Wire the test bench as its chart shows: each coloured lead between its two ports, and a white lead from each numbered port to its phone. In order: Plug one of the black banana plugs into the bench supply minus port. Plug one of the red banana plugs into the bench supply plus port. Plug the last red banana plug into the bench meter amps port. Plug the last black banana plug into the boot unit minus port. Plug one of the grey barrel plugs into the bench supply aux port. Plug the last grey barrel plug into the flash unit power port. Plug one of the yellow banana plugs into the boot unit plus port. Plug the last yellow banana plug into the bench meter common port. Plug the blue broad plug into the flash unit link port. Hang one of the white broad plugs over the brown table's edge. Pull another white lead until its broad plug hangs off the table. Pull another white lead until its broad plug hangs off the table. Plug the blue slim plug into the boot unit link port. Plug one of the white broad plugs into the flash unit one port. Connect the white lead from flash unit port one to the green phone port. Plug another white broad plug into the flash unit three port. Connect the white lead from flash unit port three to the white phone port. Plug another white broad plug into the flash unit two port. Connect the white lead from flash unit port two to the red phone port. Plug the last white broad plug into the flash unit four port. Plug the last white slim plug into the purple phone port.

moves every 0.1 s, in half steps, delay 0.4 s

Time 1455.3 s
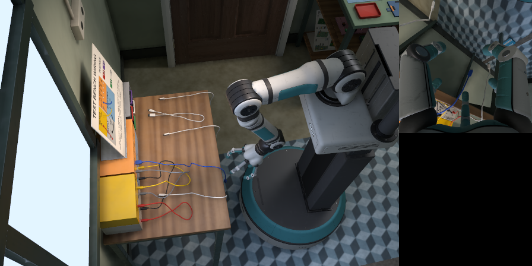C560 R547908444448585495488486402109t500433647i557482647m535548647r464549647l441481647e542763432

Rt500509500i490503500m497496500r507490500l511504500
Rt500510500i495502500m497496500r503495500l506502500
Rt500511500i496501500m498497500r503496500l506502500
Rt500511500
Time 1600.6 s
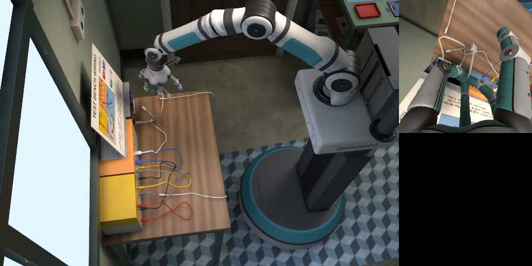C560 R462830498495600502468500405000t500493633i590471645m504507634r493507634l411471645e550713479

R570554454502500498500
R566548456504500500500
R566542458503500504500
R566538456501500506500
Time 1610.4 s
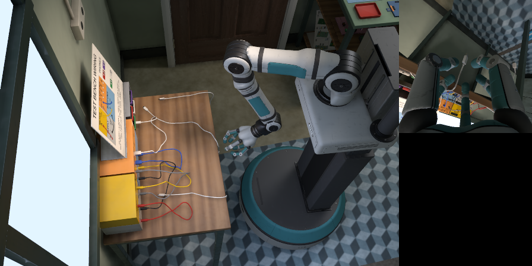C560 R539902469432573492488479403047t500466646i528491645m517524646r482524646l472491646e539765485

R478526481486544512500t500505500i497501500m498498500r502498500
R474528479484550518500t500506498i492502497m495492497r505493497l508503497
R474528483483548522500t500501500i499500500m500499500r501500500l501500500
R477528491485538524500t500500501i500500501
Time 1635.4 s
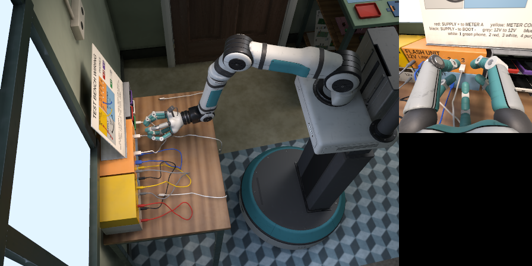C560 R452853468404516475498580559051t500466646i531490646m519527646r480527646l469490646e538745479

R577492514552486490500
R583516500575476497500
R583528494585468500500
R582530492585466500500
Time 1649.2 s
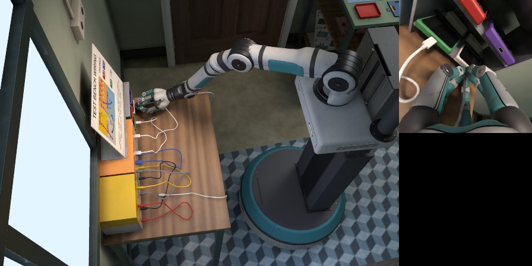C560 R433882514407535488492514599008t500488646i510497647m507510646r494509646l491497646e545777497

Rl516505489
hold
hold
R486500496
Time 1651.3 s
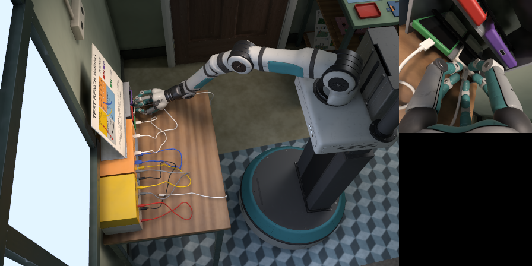C560 R431882513407534488492514599030t500477647i521493646m514519647r487518647l481493646e545778497

R552476506500500498500l491499501
R557458509500500496500
R564444506501500492500l499500500
R576432501505498489500l502501500
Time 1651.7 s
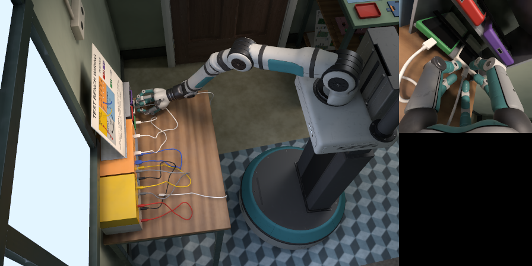C560 R435881513407535488492514599038t500473647i526492646m516522647r484522647l470490647e544773498

R588428493512494487500t500498500i502499500m501501500r499501500l504501500
R594444471528484485500l505501500
R597468446546474486500
R596488427556466487500
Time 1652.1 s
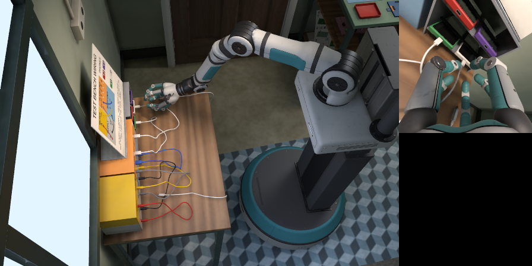C560 R447872515409539489493513599039t500472647i526492646m516522647r484522647l467490647e545759502

R595500419562458488500
R593504417564452488500
R593506417564448488500
R593506417562444490500
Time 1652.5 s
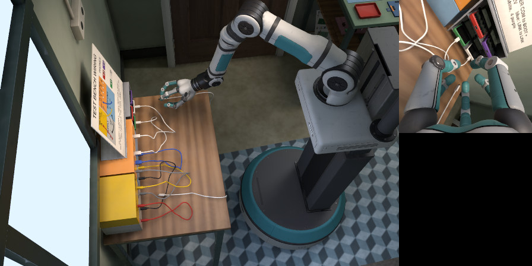C560 R468863507415551488480489597042t500471647i528491646m517523647r483523647l471491647e548735502

R593506417560442491500
R591504419560438491500
R591504419558434491500
R591506419557428493500
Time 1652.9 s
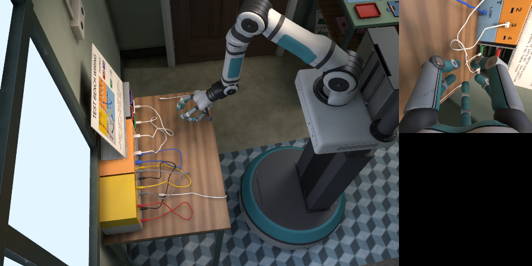C560 R488864490424564487447451569042t500471647i528491646m517523647r483523647l472491647e549724494

R591506419555424495500
R591504421553422497500
R588506422551418496500
R584512424549416498500
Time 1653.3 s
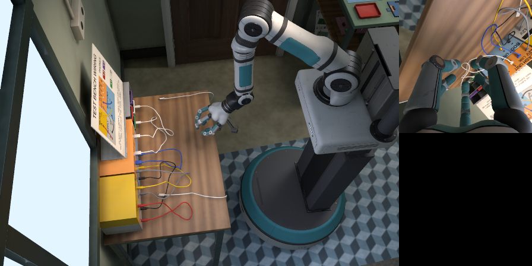C560 R509866472435574484424436510042t500471647i528491646m517523647r483523647l472491647e548718484

R576520425544414501500
R564540425542412505500
R549562428539412507500
R532584434533420510500
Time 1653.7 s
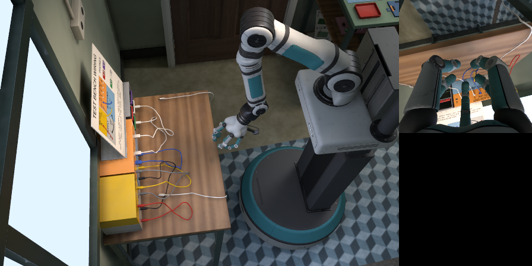C560 R528868455448583480438447442042t500471647i528491646m517523647r483523647l472491647e547715470

R518596438527428513500
R509604443524434517500
R505606446522438519500
R500604450520444519500
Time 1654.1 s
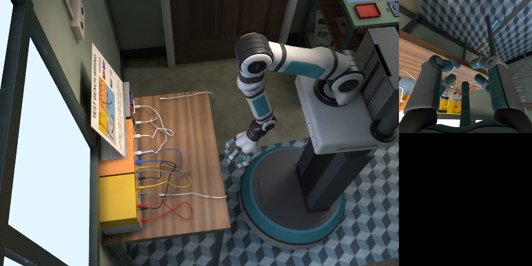C560 R542881436459588476499473404042t500471647i528491646m517523647r483523647l472491647e542728447

R498600453518450518500
R495588461512464514500
R490574470507480509500
R485566478503490506500
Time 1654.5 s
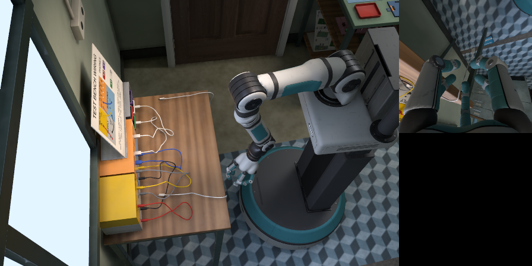C560 R543902425460587472542490410042t500471647i528491646m517523647r483523647l472491647e541747435

R482566482502494502500
R480566481
R478562481
R484548486
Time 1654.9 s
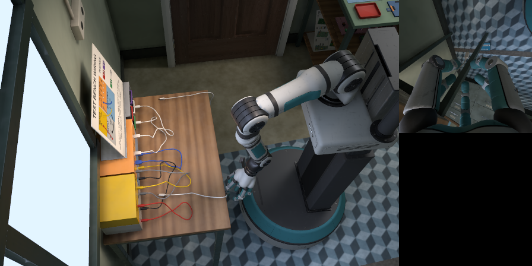C560 R540923416458586470563503422042t500471647i528491646m517523647r483523647l472491647e545770425

R489532493500500502500
R494514497
R500502500
hold
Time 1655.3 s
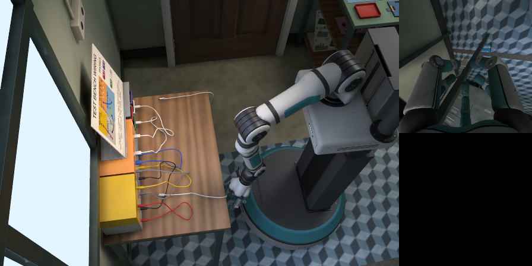C560 R536936412459586470564503423042t500471647i528491646m517523647r483523647l472491647e548782425

hold
hold
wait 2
R501498504
hold
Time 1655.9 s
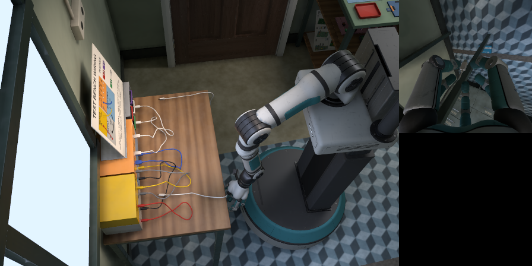C560 R535938412458586470564504423042t500471647i528491646m517523647r483523647l472491647e548784424

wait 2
R498502500496496500500t500503500i497501500m498498500r502498500l503501500
R496506500494490497500t500503499i496501498m497496498r503496498l505502498
R492510499492480497500t500510496i487504494m491488494r509488494l514505494
R490514499490472497500t500501500i499500500m500499500r501499500l501500500
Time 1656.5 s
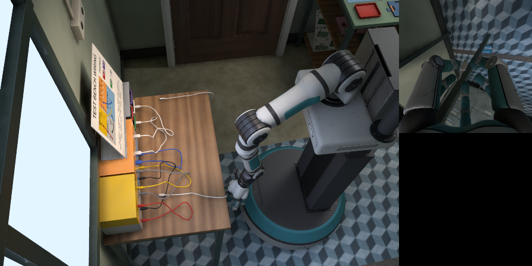C560 R535938412458586469564504423042t500471647i528491646m517523647r483523647l472491647e548784425

R488518497490468499500t500503499i496501499m498497499r502497499l505501499
R489518495492470499500t500507497i491503496m495492496r505493496l510503496
R487518488494480499500t500498501i503499502m502503502r497504502l496499502
R486520482r496505503
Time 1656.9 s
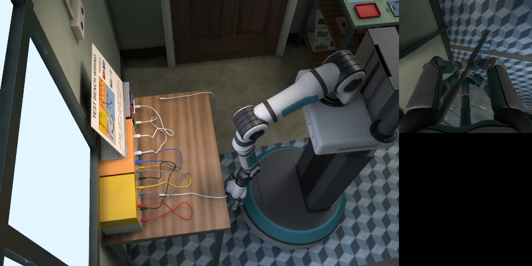C560 R534940411463585461572499430027t500477645i521493643m512517644r488517644l480494644e546786430

R485520476l491497504
R487518476500498500500
R488514480
R492512485m501501500
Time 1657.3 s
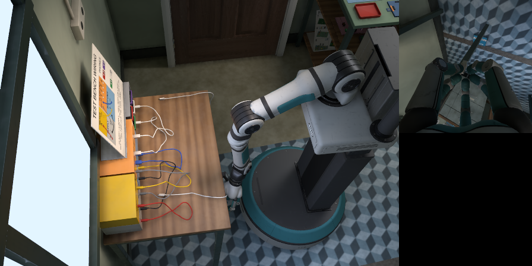C560 R531945409472583451583495444024t500479644i519494644m511515644r489515644l482494644e545791438

R495506491
hold
hold
hold
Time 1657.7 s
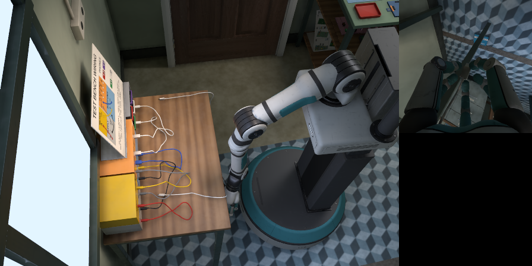C560 R528949404473583451583495445035t500474646i524492646m515520647r485521647l476492647e548795436

hold
hold
R502496500t500503500i497501500m498498500r502497500l503501500
R504492499t500504500i496502500m497496500r503496500l505502500
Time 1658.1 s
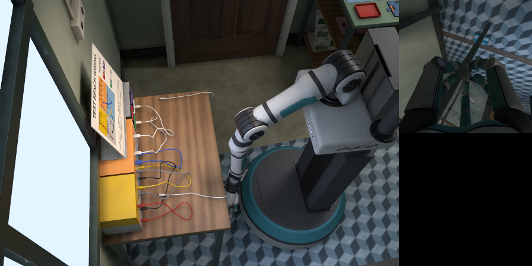C560 R528950403472583451583495445036t500474646i525492646m515521646r485521647l476492647e549796435

R504492499t500504500i496502500
R502494498t500504500i495502500m497496500r503496500l505502500
Rt500504500i495501500m497496500r503496500l505501500
Rt500504500i495501500m497496500r503496500l505501500
Rt500504500i495501500m497496500r503495500l506502500
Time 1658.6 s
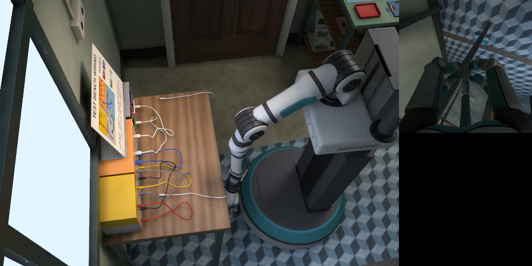C560 R528949403472583451583495445030t500477646i522493647m514519647r487518647l479493647e549795434

Rt500504500i495502500m497496500r503495500l506502500
Rt500504501i495502500m499499500r504495500l501501500
Rt500504500i499501499r501499499l500500499
Rt500505500m500500499
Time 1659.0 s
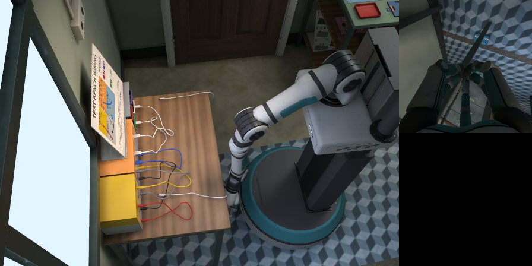C560 R528949402472583451583495445021t500481646i518494647m511515647r489515647l483494647e549795434

Rt500506500
Rt500503498i493502497m496495497r505494497l507503497
Rt500506495i485505493m492488493r509487493l514505493
Rt500509492i481506489m487483488r512483488l520507488
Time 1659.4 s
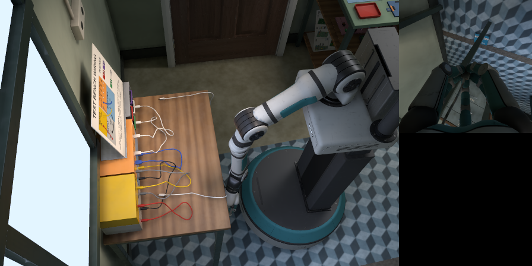C560 R528949402472583451583495445014t500486647i515495648m510514647r491512648l485495648e549795434

Rt500507496i489504494m490488492r508489493l513506492
Rm491490493r507491494
Rl511508493
hold
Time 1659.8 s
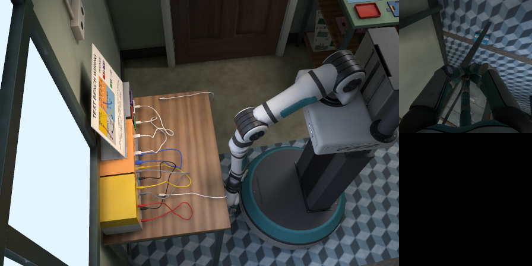C560 R528949402472583451583495445009t500489646i512496646m509512646r493509646l487494646e549795434

Rr507490493
hold
hold
hold
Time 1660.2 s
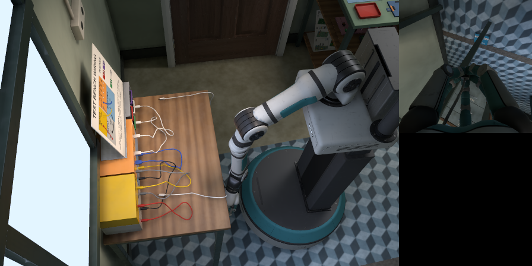C560 R528949402472583451583495445009t500489646i511496646m509512646r493509646l488494646e549795434

R514488504
R530476504498502500500
R550458506t500507496i489504494m491489493r508489493l513506493
R565438508500502496500
R556410505503508488500i488505493m491488492r508488492l513506492
R536388502504516480500t500509494i486505491m490487490r509487490l515507490
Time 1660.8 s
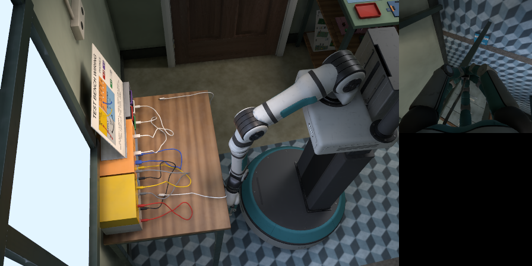C560 R530947403472583451583495445009t500490646i511496646m509512646r493509646l488495646e548793433

R516376500505522476500t500510494i484506490m489486489r510485489l517507489
R504374500507524475500t500511493i483506489m488485488r511485488l518508488
R498372500507526475500
R496372500507526479500
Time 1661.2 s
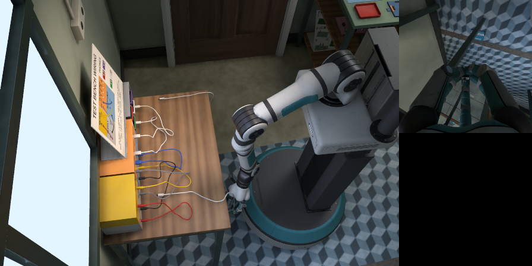C560 R542931404475585454580491441009t500489646i511496646m509512647r494509646l488494647e545774427

R496372500508528481500
R498372500508532483500
R498380500508540485500
R498388502508550485500
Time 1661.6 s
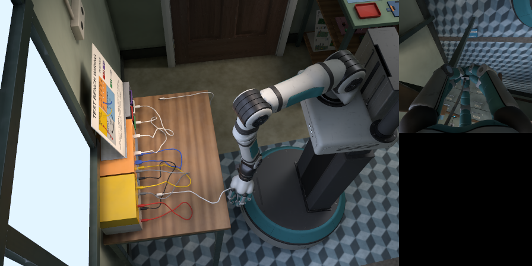C560 R543904404482591462565482426008t500490645i511496646m509511646r494509646l488494646e546742424

R498392502506560485500
R496394503504568486500
R495396505503574488500
R497402506503572490500
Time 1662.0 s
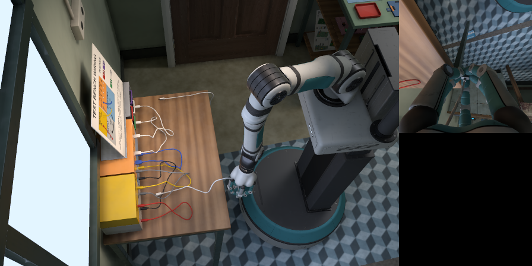C560 R542878404484595472540481411008t500490645i510496646m509511646r494509646l488494646e558714424

R500432502501550494500
R500466502500524498500
R498482502500512498500t500509495i486505491m490487491r509487491l515507491
R500484500498512498500t500507496i489504493m491489493r508489493l512506493
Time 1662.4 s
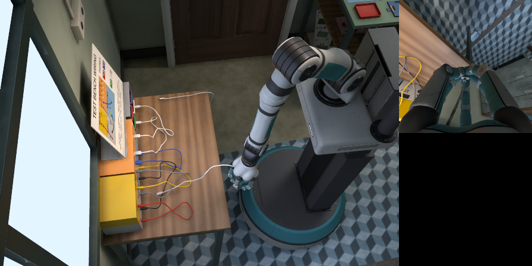C560 R541856405482597484489482402008t500490645i510496646m509511646r494509646l488494646e574694429

R500484500498512500500
R500482504500510500500
R500482504500510500500r508489492
R501484504500512500500
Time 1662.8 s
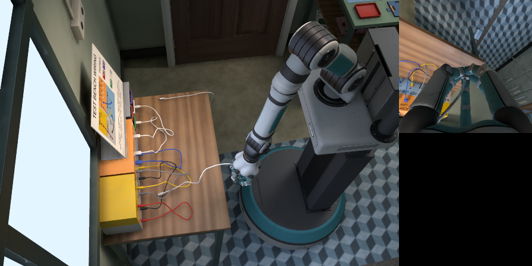C560 R541849405482598488470483406008t500490645i511496646m509511646r494509646l488494646e578690431

R502484502500512500500
R500484502502512500500
R502484502502512500500
R502484502500510502500
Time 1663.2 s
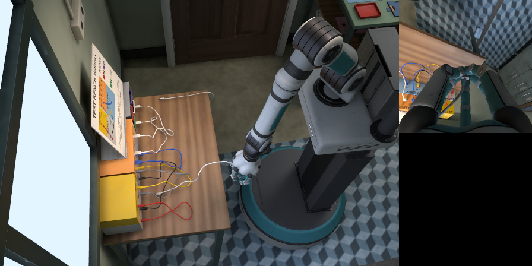C560 R541845405482598488461482410008t500489646i511496646m509511647r494509647l488494647e581687432

R501482504498510502500
R500478504498514500500
R500450504496538498500
R498416504494566497500
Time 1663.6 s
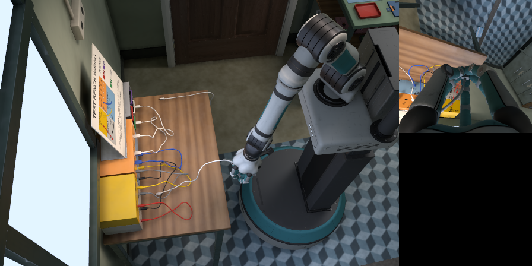C560 R541842405481598490454483413008t500489646i511496646m509511647r494509647l488494647e583685433

R499398506490580497500t500508495i488505492m491488491r509488491l513507491
R499396506488584497500t500509495i486505491m489487490r510487490l515507490
R497396506486586496500t500511494i484506490m488485489r511485489l517508489
R497396506484586496500t500511493i483506489m488485488r511485488l518508488
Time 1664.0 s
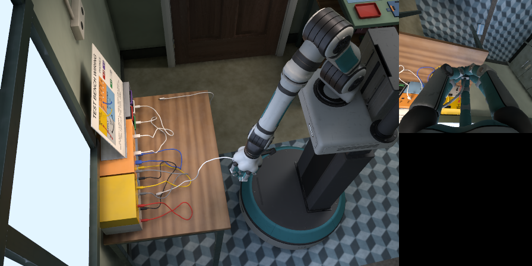C560 R540833406480598492435481426008t500489646i511496646m509511647r494509647l488494647e592679439

R497396506482586496500
R497396506482586496500
R497398508481586494500
R495398507481586494500
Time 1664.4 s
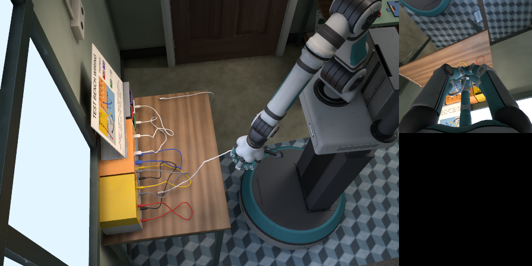C560 R540814407479598496406479473008t500489646i511496646m509511647r494509646l488494646e604673448

R495396507481586492500
R497396510479586489500
R495402526481586490500
R493410543483582490500
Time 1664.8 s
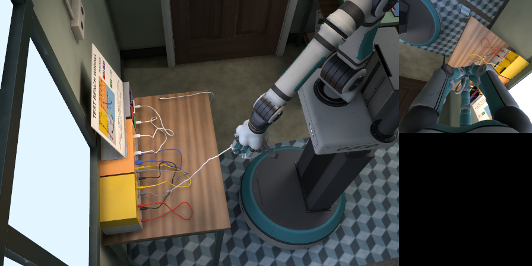C560 R539791408480598496409483539008t500490645i510496646m509511647r494509646l488494646e619670459

R492430567487568492500
R491454588493554493500
R490476597499544496500
R489488601502534498500
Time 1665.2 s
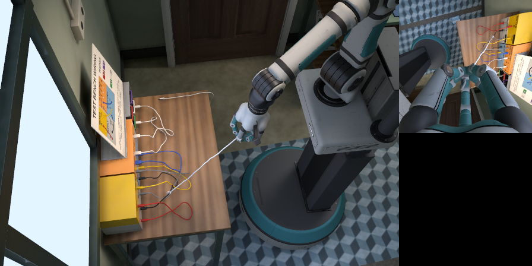C560 R538769410483598493452498587008t500490645i510496646m509511647r494509646l488494646e629670465

R489492605502530498500
R489494605502530498500
R489498605502530498500
R487504603502530500500
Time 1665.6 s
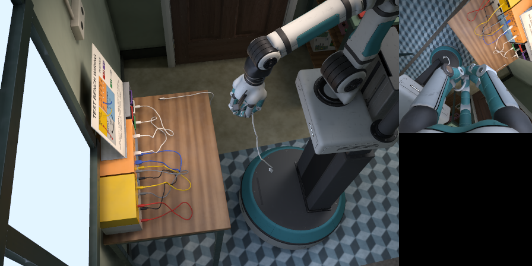C560 R536758427485599493494506600008t500490645i510496646m509511646r494508646l488494646e637671467

R481534586501526506500
R476570566502518514500
R473600537502510518500
R472616511501502522500
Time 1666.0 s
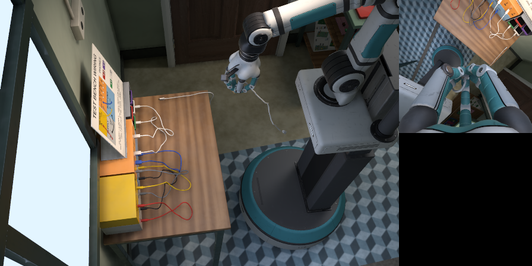C560 R533757450485599496517506598008t500490645i510496646m509511646r494508646l488494646e641671465

R472624499501500522500
R472624497501498520500
R470624496501498520500
R472620497502498518500
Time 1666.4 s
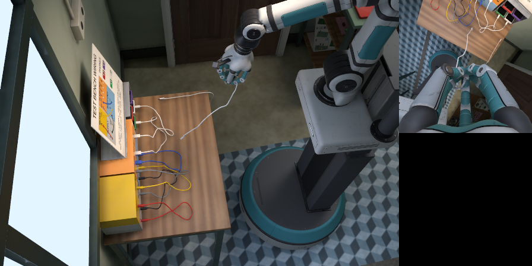C560 R528769464477597499532509594008t500490645i510496646m509511646r494508646l488494646e637671462

R478590497502498514500
R486552498503500510500
R492532499501500508500
R492528497499498508500t500509494i486505491m490487490r509487490l515508490
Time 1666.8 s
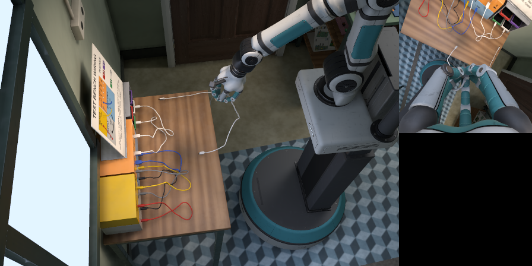C560 R521796463463593499531513594008t500490645i510496646m509511646r494508646l488494646e620670463

R490528499499500506500t500507496i489504493m491490492r508489492l512507492
R490528501501500506500
R490528501499500506500
R488528499499500506500
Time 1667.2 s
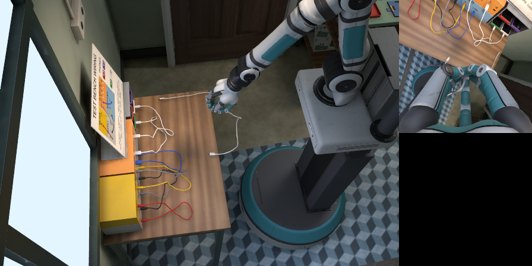C560 R517810462456590500530515594008t500490645i510496646m509511646r494508646l488494646e605672463

R468546496496502514500
R446570493493504523500
R429580489486506529500t500508495i488505492m491489492l513507492
R419574488480506534500t500510494i486505491m490487490r509487490l515507490
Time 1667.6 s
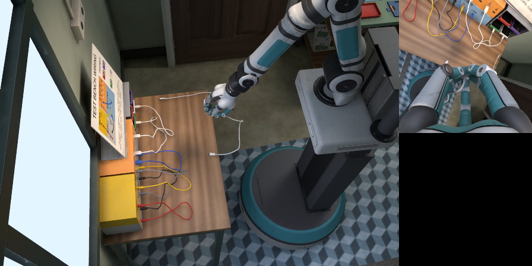C560 R513817462452587500530516594008t500489646i510496646m509511646r494509646l488494646e595675462

R413566489475506537500t500512493i484506489m488485488r511485488l518508488
R411562489469508538500
R411558489465506540500m488485489l517508489
R413556489463504540500
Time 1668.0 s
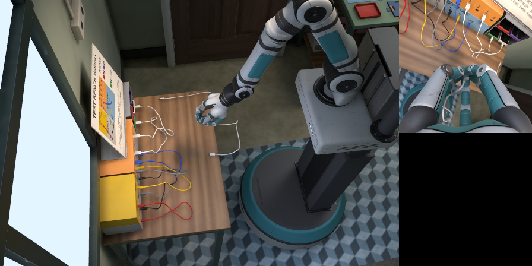C560 R500831460438578496529528591008t500489645i510496646m509511646r494509646l488494646e569689463

R415554487461502539500
R419550490463498540500
R422546492467496536500
R430536493476498527500
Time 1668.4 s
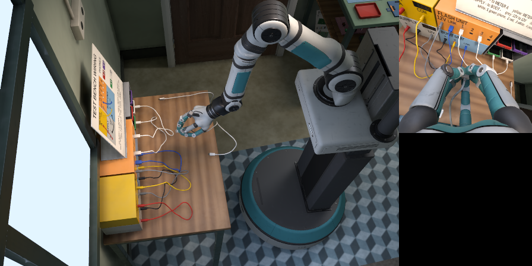C560 R480845456418555483522556580008t500490645i510496646m509511646r494508646l488494646e548713466

R436526494486498518500
R438518494492498513500
R440516495497500510500
R450512496
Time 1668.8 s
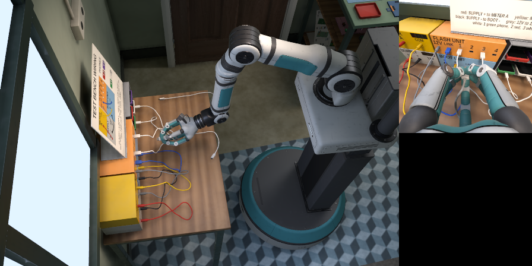C560 R462855453408527472504578563008t500490645i510496646m509511646r494508646l488494646e538740469

R464508498500500502500
R480502500500500502500
Rt500507496i489504493m491490492r508489492l512507492
hold
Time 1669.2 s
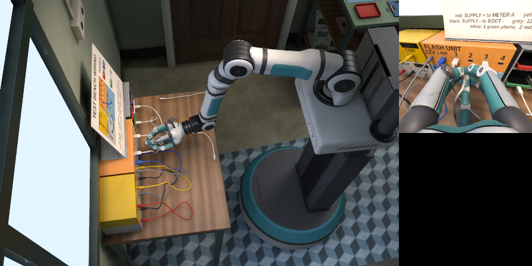C560 R450859451406518470496581559008t500490645i510496646m509511646r494508646l488494646e536750469

R502498500
hold
hold
hold
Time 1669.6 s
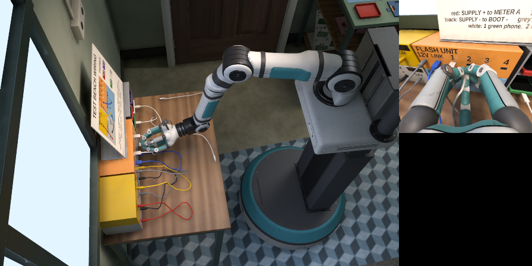C560 R444860451406516470495581558008t500490645i510496646m509511646r494508646l488494646e536753468

R498498500500506504500
R494500497497512506500
R492500497497514508500t500508496i488505493m491488492l513507492
R492498497497514508500t500507496i489504493m491489492
R492498497
